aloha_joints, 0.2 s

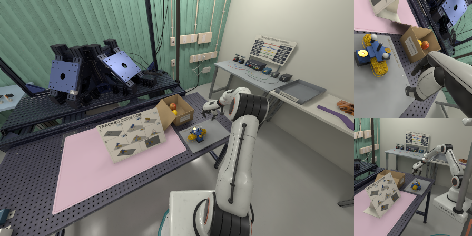R joints 20 46 77 -125 -55 87, 752 -145 125, 11 -19 -97, 53 84 -10, 26, tips 21 33 176, 22 100 178, 9 62 105, -14 57 94, -30 55 85. Torso joints 579. Base. Camera 24 153 848, 71 -2 -71, -3 -100 0
[0.345, 0.796, 1.349, -2.188, -0.957, 1.525, 0.19, 0.021, 0.033, 0.176, 0.022, 0.100, 0.178, 0.009, 0.062, 0.105, -0.014, 0.057, 0.094, -0.030, 0.055, 0.085, 0.579, 0.000, 0.000, 0.000]

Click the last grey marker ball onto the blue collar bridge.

[0.380, 0.895, 1.223, -2.128, -1.008, 1.415, 0.19, 0.020, 0.033, 0.176, 0.022, 0.099, 0.178, 0.009, 0.063, 0.105, -0.014, 0.057, 0.094, -0.030, 0.055, 0.084, 0.579, 0.000, 0.000, 0.000]
